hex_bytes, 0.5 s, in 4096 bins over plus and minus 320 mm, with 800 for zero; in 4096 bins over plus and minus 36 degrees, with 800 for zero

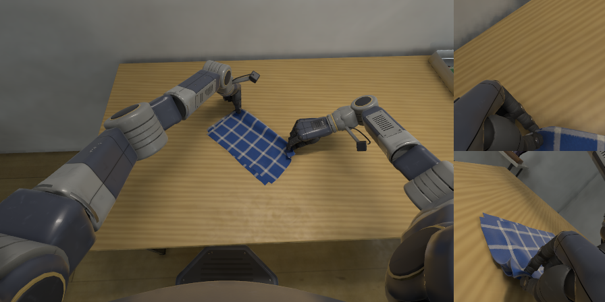R 224 656 385, -34 94 -3, -93 -35 -10, 0, tips 15 47 123, 16 61 125, 6 45 62, -10 43 56, -22 42 51. L 45 656 560, 22 95 -23, -13 -21 -97, 0, tips 16 -34 125, 17 -48 125, 6 -45 63, -10 -43 56, -22 -42 51. Base. Head 0 60. Camera 1479, 0 87 49, 100 0 0

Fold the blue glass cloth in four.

8017E97F6819804802FF57F57498307ED87F8248007F982B8037FC8228027FB81E8027F77FB83B7F580CFFB7F489D82D7E2741842800808826801807817802804812800800800800800
